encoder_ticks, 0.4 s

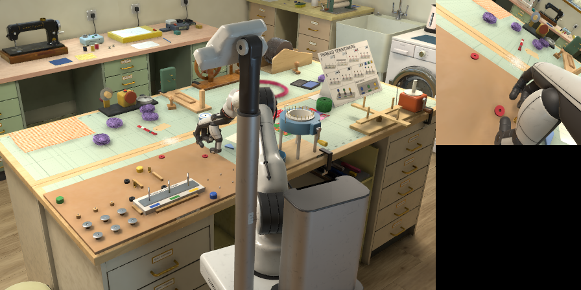R joints 18 46 69 26 49 -71, 811 -113 39, -4 11 -99, 95 31 0, 26, tips 23 34 155, 23 100 156, 9 62 105, -14 57 94, -30 55 84. Torso joints 516. Base. Camera -973 645 1042, 81 -37 -45, -41 -91 0
2248,2577,2836,2345,2611,1244,26,23,34,155,23,100,156,9,62,105,-14,57,94,-30,55,84,516,0,0,2048

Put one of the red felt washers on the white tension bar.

2244,2575,2843,2349,2603,1246,20,24,40,155,24,95,156,9,62,105,-14,56,94,-30,55,84,516,0,0,2048
